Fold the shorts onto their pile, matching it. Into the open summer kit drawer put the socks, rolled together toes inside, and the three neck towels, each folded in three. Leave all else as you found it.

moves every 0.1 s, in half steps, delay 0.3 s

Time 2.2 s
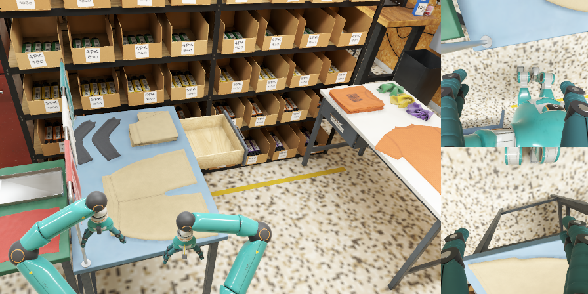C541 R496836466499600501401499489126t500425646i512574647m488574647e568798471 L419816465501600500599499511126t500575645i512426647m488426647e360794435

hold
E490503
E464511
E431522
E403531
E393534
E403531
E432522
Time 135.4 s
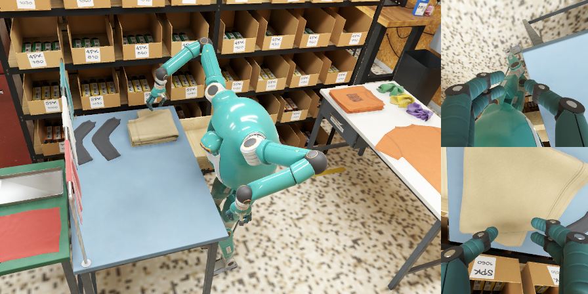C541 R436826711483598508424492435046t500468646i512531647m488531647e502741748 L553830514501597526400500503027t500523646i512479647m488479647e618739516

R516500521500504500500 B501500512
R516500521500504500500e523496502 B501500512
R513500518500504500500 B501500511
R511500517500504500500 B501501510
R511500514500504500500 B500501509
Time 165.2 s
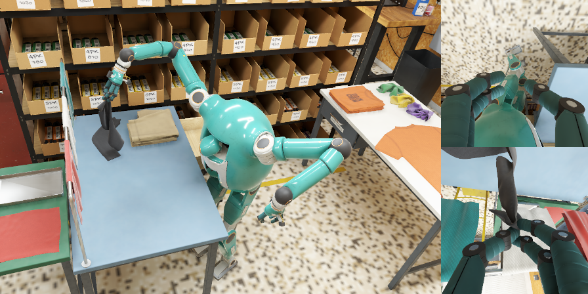C541 R384772644458582461558491419000t500499644i512511645m488498646e462738718 L585830515492597524405500470027t500523646i512479647m488479647e645739537

hold
hold
hold
hold
hold
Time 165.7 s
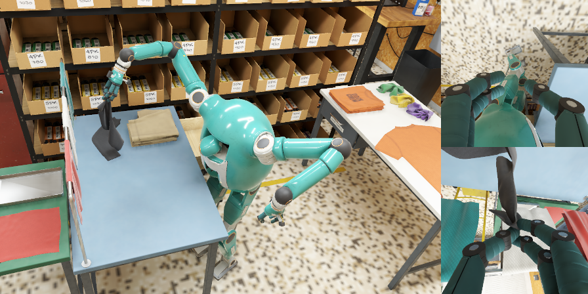C541 R384772644458582461558491419000t500499644i512511645m488498646e462738718 L585830515492597524405500470027t500523646i512479647m488479647e645739537

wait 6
R498508492500504500500
R493514482500508500500
R491518479500510500500
R491518479500510500500
R493518480500508500500
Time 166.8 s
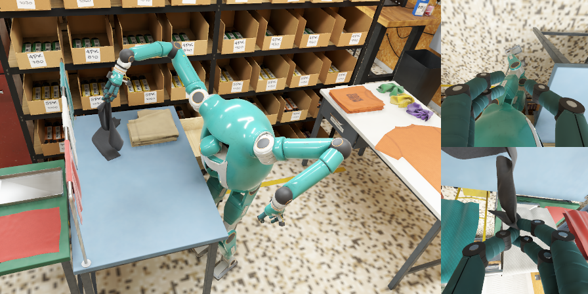C541 R384773643456582462556491417000t500499644i512511645m488498646e460739718 L585830515492597524405500470027t500523646i512479647m488479647e645739537

R493516480500508500500
R493516480500510500500
R493518482500510500500
R493518490
R494520500500504500500
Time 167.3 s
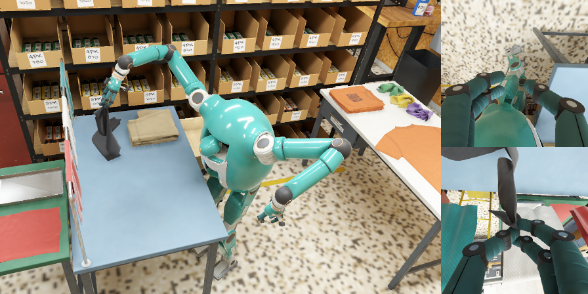C541 R381778637454582466548491413000t500499644i512511645m488498646e454742715 L585830515492597524405500470027t500523646i512479647m488479647e645739537

R496522504500504500500
R496522506
R496520506500502500500
R496518506500504500500
R493520510
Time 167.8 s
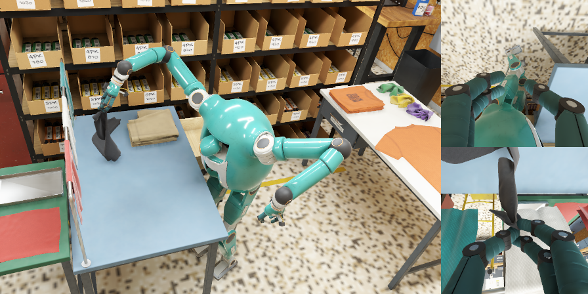C541 R380784637452582468544491411000t500499644i512511645m488498646e453743714 L585830515492597524405500470027t500523646i512479647m488479647e645739537

R489518517
R487516519
R487518519
R487518519
R487518519
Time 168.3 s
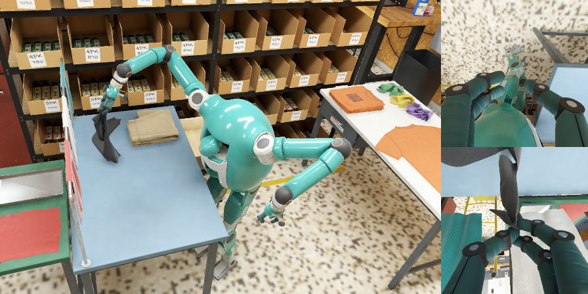C541 R378788640452582469543491410000t500499644i512511645m488498646e455742715 L585830515492597524405500470027t500523646i512479647m488479647e645739537

R489516519
R489518519502500498500
R487518519
R487520517
R487516517
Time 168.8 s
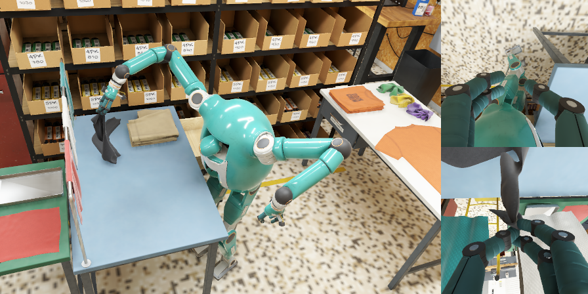C541 R374793645452582469543491410000t500499644i512511645m488498646e456741715 L585830515492597524405500470027t500523646i512479647m488479647e645739537

R487516519
R487518519
R487518519
R487520519500500498500
R487520521
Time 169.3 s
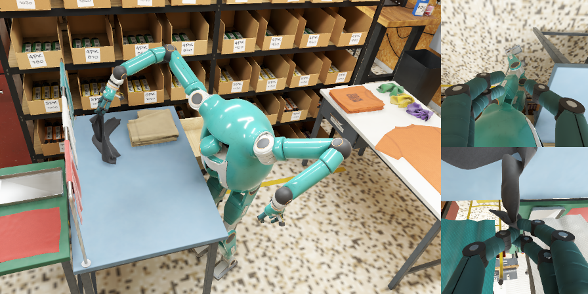C541 R371798650452582469543491410000t500499644i512511645m488498646e455741715 L585830515492597524405500470027t500523646i512479647m488479647e645739537

R489522521
R487520521500502500500
R487520521
R487520521502502500500
R487520521
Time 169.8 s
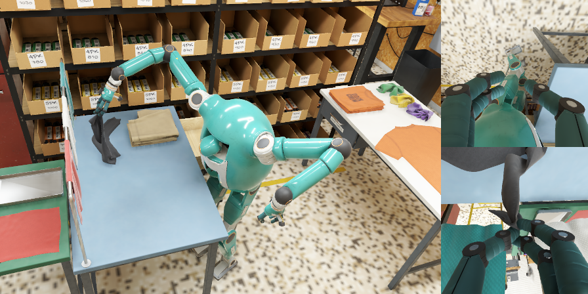C541 R367804656453583470542491410000t500499644i512511645m488498646e455742716 L585830515492597524405500470027t500523646i512479647m488479647e645739537

R487520521500502498500
R489520521
R487520521500502500500
R487520521
R489520519502502500500
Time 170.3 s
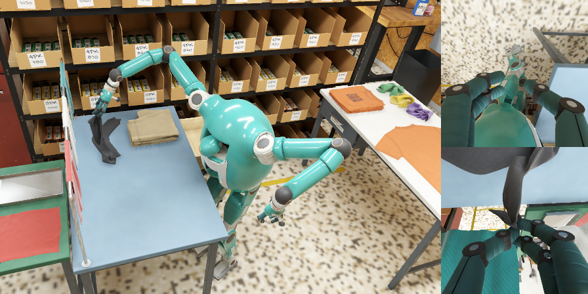C541 R364809661453584471541491409000t500499644i512511645m488498646e454743715 L585830515492597524405500470027t500523646i512479647m488479647e645739537

R493512510
hold
hold
hold
hold
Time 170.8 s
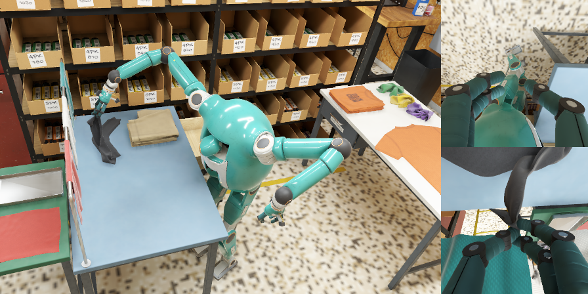C541 R361813665453584472540492409000t500499644i512511645m488498646e453745715 L585830515492597524405500470027t500523646i512479647m488479647e645739537

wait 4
R495500510500502500500
R491500519498504500500
R489500521498506500500
R489500521500506500500
R489500521500506500500
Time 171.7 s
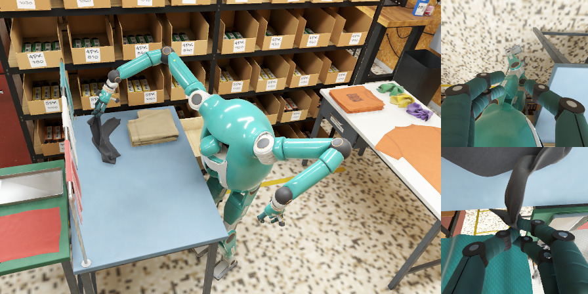C541 R361813666453584472539492408000t500499644i512511645m488498646e453745715 L585830515492597524405500470027t500523646i512479647m488479647e645739537

R489502521500506500500
R487500521500506500500
R487500521500504500500
R489500521500504500500
R489502521500506500500
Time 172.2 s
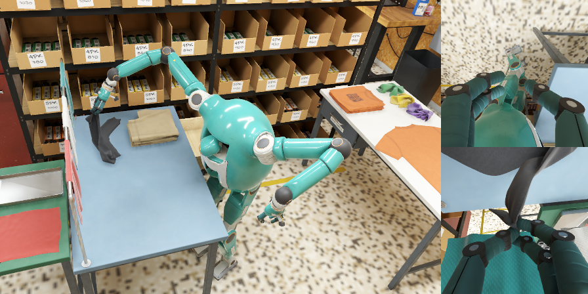C541 R358813672451583474534491406000t500499644i512511645m488498646e453745715 L585830515492597524405500470027t500523646i512479647m488479647e645739537

R491508521500510500500
R495512520502510500500
R497514522502512500500
R497514522500512498500
R497516522500512498500
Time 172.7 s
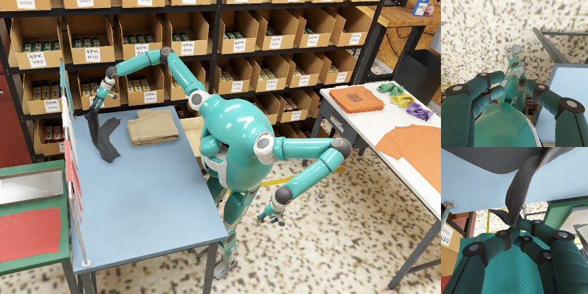C541 R355814677450584477528491404000t500499644i512511645m488498646e452745715 L585830515492597524405500470027t500523646i512479647m488479647e645739537

R495516522500512500500
R495516520500512500500
R497514518500510498500
R499508512
R500504506502502500500
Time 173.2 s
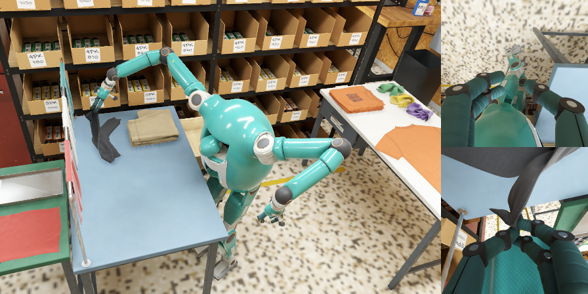C541 R354818684449584483517491402000t500499644i512511645m488498646e452746715 L585830515492597524405500470027t500523646i512479647m488479647e645739537

hold
hold
hold
hold
hold
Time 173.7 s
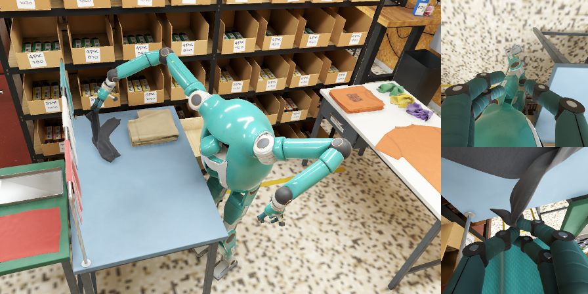C541 R354820686449585486513491401000t500499644i512511645m488498646e452746715 L585830515492597524405500470027t500523646i512479647m488479647e645739537

hold
R500508502498504500500
R502518504498506500500
R502524506500506500500
R502522506500508500500
R502520504500508500500
R502520506500508500500
R502522506500508500500
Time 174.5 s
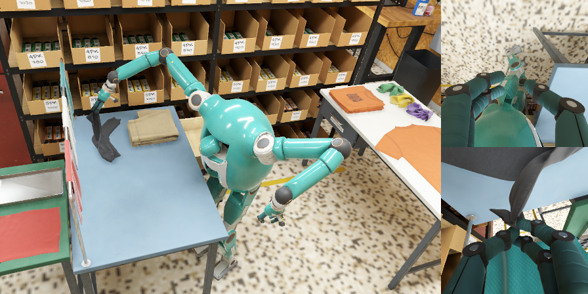C541 R354823687448584487509491401000t500499644i512511645m488498646e451747715 L585830515492597524405500470027t500523646i512479647m488479647e645739537

R502522506500508500500
R502522506502506500500
R502522506502506500500
R506520508500508500500
R511520509500510500500
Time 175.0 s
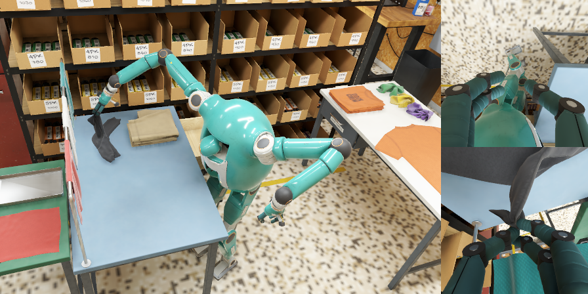C541 R355829688447584491502491400000t500499644i512511645m488498646e450748714 L585830515492597524405500470027t500523646i512479647m488479647e645739537

R511520511500510500500
R511522509500510500500
R511522511500510500500
R513522511500508500500
R513520511500508500500
